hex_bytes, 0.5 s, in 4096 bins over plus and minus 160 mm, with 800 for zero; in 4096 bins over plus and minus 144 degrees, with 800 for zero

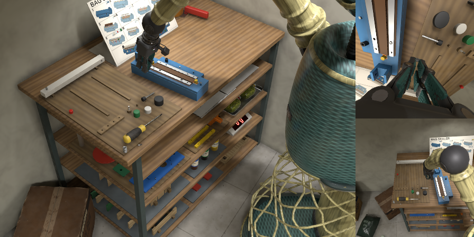R -132 1148 1471, -22 96 16, -62 -1 -79, 8. Base. Camera 1276, 0 70 71, 100 0 0

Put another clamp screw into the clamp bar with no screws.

82644B7ED8368F6A4CFEE800800800
